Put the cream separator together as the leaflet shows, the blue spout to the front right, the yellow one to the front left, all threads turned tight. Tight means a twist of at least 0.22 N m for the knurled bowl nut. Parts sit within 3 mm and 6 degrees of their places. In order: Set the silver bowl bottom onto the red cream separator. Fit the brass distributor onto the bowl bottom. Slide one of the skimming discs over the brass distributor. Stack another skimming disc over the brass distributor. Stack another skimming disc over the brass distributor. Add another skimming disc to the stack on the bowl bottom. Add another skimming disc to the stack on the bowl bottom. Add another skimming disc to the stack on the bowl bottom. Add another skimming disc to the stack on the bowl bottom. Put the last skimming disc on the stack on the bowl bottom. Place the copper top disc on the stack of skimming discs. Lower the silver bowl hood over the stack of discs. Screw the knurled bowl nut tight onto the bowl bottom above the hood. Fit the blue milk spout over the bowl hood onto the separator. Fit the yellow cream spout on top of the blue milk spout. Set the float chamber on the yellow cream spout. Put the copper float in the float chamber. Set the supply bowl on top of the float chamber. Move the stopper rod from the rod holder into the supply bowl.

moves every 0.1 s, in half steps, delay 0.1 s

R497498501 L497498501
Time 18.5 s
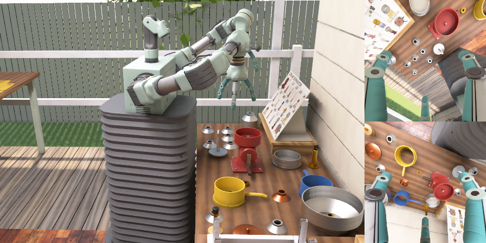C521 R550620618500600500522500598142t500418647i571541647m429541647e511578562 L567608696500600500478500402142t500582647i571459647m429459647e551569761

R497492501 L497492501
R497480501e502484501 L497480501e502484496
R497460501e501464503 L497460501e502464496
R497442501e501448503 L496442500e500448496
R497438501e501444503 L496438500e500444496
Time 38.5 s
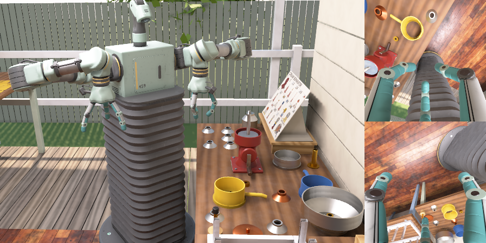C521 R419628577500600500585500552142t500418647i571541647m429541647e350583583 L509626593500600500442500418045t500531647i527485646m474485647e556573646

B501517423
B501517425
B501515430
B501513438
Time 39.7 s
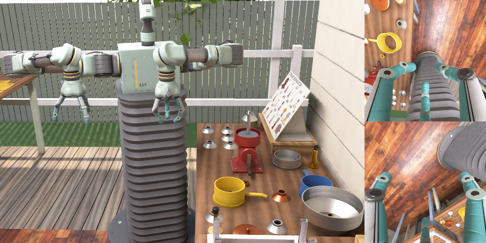C521 R392628597500600500598500521142t500418647i571541647m429541647e329583625 L482626582500600500419500442045t500531647i527485646m474485647e544573616

L507498505
L527504514
L551512524500502500500
L584522538
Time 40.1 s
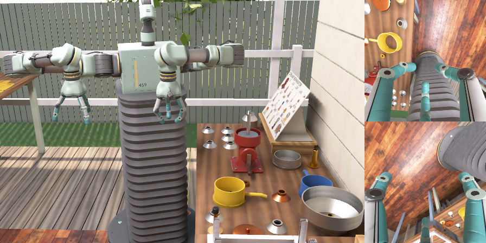C521 R392628597500600500598500521142t500418647i571541647m429541647e329583625 L485627583500600500419500442045t500531647i527485646m474485647e547574617

L608528548500504500500
L624532555500504500500
L628534557500506500500
L628536557
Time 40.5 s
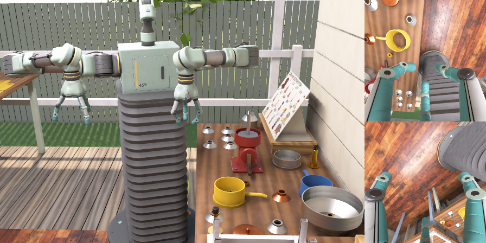C521 R392628597500600500598500521142t500418647i571541647m429541647e329583625 L505632591500600499417500444045t500531647i527485646m474485647e565577627

L626536556500504500500
L627536554500504500500
L627534554500504500500
L629534555500504500500
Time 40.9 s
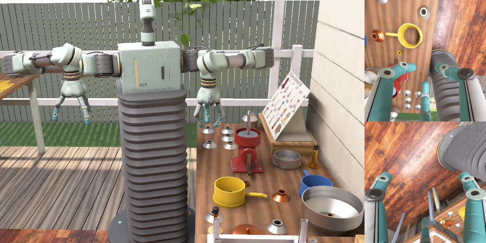C521 R392628597500600500598500521142t500418647i571541647m429541647e329583625 L526639600500600499416499446045t500531647i527485646m474485647e583582643

L628536557500504500500
L628536557503506499500
L626536556
L624536555501504498500
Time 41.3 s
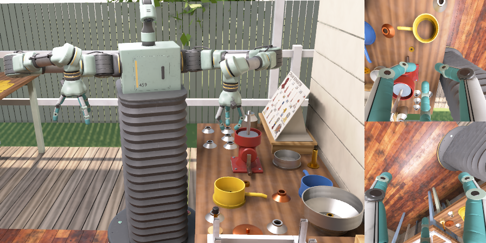C521 R392628597500600500598500521142t500418647i571541647m429541647e329583625 L548645609500600500414500449045t500531647i527485646m474485647e594586662

L624536555500504500500
L626538556500504500500
L627538554500504500500
L627538554500504500500
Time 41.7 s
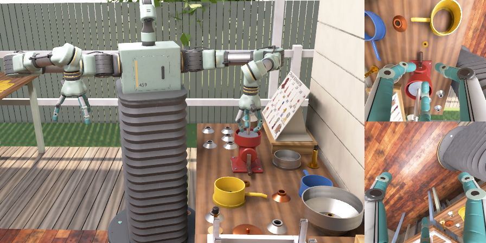C521 R392628597500600500598500521142t500418647i571541647m429541647e329583625 L570652618499600500413499451045t500531647i527485646m474485647e601590682

L624538555501504498500
L624538555499506497500
L625538553
L624540555500504500500
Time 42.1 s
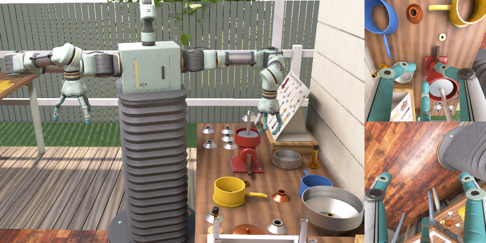C521 R393628597500600500598500521142t500418647i571541647m429541647e329583625 L591659627500600500412499453045t500531647i527485646m474485647e602594697

L625540553500504500500
L622540554500506500500
L622540554
L622542554499504497500
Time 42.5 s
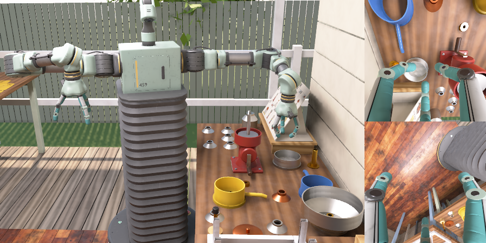C521 R393628597500600500598500521142t500418647i571541647m429541647e329583625 L613666636499600500410499456045t500531647i527485646m474485647e602596705

L623544553499504497500
L621546552501504498500
L621548552501506498500
L618552550
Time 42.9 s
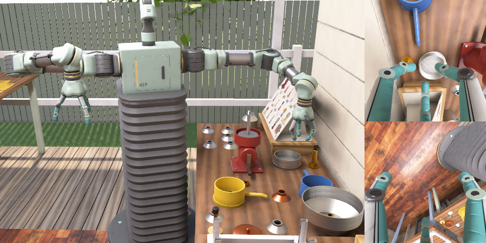C521 R393628597500600500598500521142t500418647i571541647m429541647e329583625 L634674644499600500409499458045t500531647i527485646m474485647e602597705

L610556549499504497500
L586556539
L556550526499502497500
L527532514
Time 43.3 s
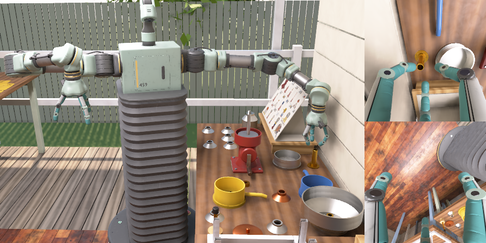C521 R393628597500600500598500521142t500418647i571541647m429541647e329583625 L650684651499600500409499459045t500531647i527485646m474485647e602601697

L510514507
hold
hold
hold
hold
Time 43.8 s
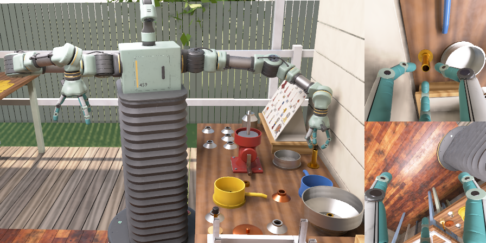C521 R393628597500600500598500521142t500418647i571541647m429541647e329583625 L651687652500600500408500460045t500531647i527485646m474485647e602602695

hold
L496496500
L493496501
L493496501
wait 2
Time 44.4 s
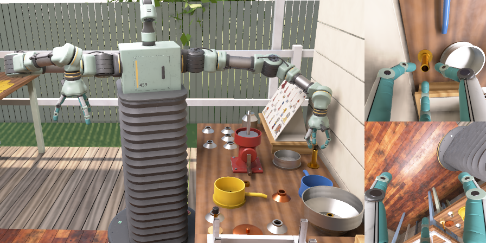C521 R393628597500600500598500521142t500418647i571541647m429541647e329583625 L651687652500600500408500460045t500531647i527485646m474485647e602602696

hold
L497516501t500495500i496502500m504502500e501504483
L497538503e500514474
L498564504t500495500m504502500e497528462
L498578504t500495500i496502500m504503500
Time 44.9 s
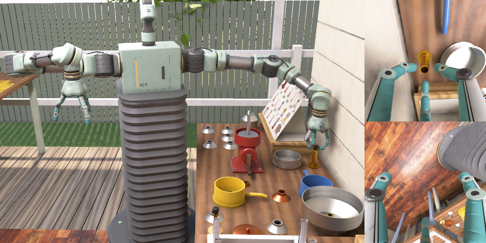C521 R393628597500600500598500521142t500418647i571541647m429541647e329583625 L651691652500600500409500460038t500527647i524487646m477486647e602604693

L499574502t500495500i496502500m504503500
L497560501t500495500m504503500
L497534501t500495500i496502500m504502500
L497514501t500495500i496502500m504502500
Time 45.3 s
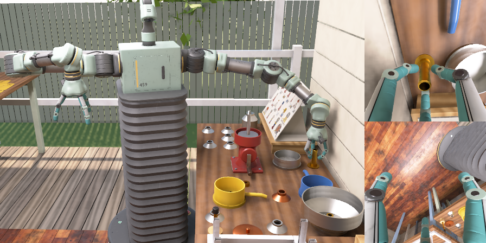C521 R393628597500600500598500521142t500418647i571541647m429541647e329583625 L651703652500600500408500460028t500521647i520489646m481489647e600610687

Lt500495500m504502500
Lt500495500i496502500m504502500
Lt500495500i496502500m502501500
Lt500499500i499500500
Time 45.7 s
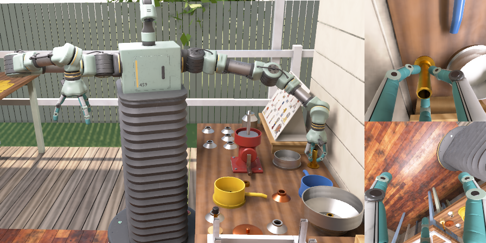C521 R393628597500600500598500521142t500418647i571541647m429541647e329583625 L651704652500600500408500460020t500516647i517490647m484491647e600611687

Lt500493496i491505495m511506494
Lt500486492i482511489m520511488
Lt500481488i477514484m525514483
Lt500482490
Lt500488494i484509491m517510490
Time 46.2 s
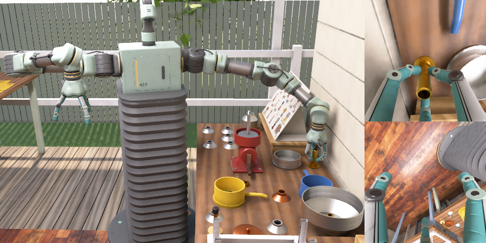C521 R393628597500600500598500521142t500418647i571541647m429541647e329583625 L651705652500600500408500460016t500514646i516491646m486491646e600611687

Lm516510491
hold
hold
L498494504
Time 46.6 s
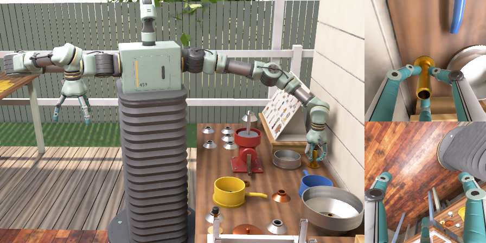C521 R393628597500600500598500521142t500418647i571541647m429541647e329583625 L651705652500600500408500460017t500515646i515491646m485491646e600611687

hold
hold
hold
L497476501
L497452501
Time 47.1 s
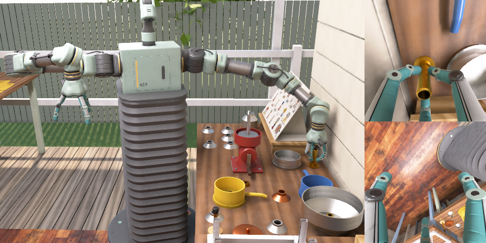C521 R393628597500600500598500521142t500418647i571541647m429541647e329583625 L651704652500600500408500460017t500515646i515491646m485491646e600610688

L497416501
L497390501
L497368501t500486493i482510490m519511489
L497360501t500484492i480512488m521513487
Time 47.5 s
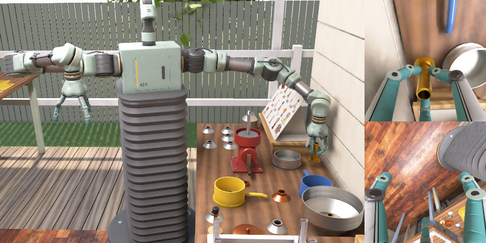C521 R393628597500600500598500521142t500418647i571541647m429541647e329583625 L651691652500600500408500460017t500515646i515491646m485491646e602602695

L497356501t500482490i478513486m523514485
L497356501
L497354501
L497354503
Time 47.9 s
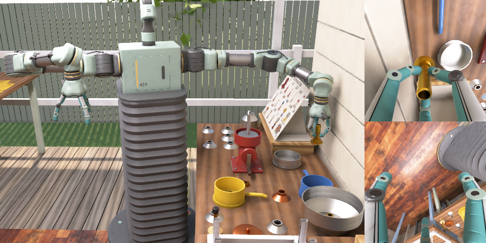C521 R393628597500600500598500521142t500418647i571541647m429541647e329583625 L651667652500600500408500460016t500515646i515491646m485492646e602596703

L495354502
L492356499
L480360491
L460368481
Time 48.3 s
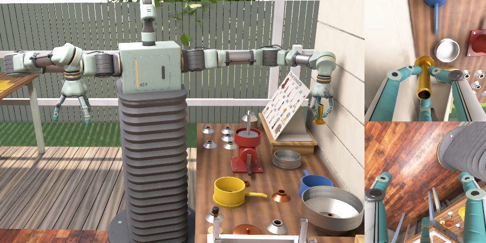C521 R393628597500600500598500521142t500418647i571541647m429541647e329583625 L651643652500600499408500460016t500515646i515491646m485492646e602591703

L434386467
L409410454
L390438447
L380462440
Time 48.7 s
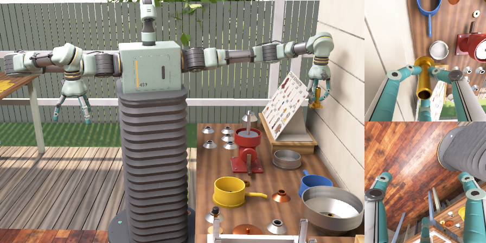C521 R393628597500600500598500521142t500418647i571541647m429541647e329583625 L640625646500600499408500460016t500515646i515491646m485492646e602588702

L374480438e498486484
L373490437
L373494437
L373496437
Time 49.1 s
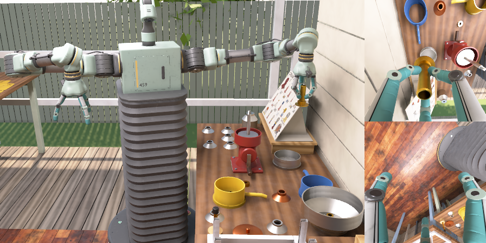C521 R393628597500600500598500521142t500418647i571541647m429541647e329583625 L619622635501600500408501460016t500515646i515491646m485492646e602586699

L373496437
L373496437
L373496437
L373496437
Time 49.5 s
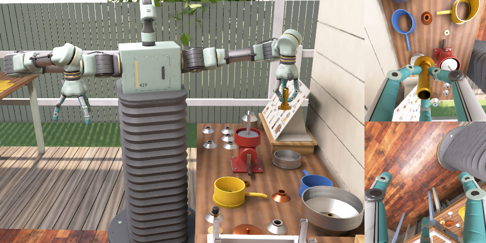C521 R393628597500600500598500521142t500418647i571541647m429541647e329583625 L597622624501600500408501460016t500515646i515491646m485492646e601584689

L373498437
L373496437
L373496437
L374496438
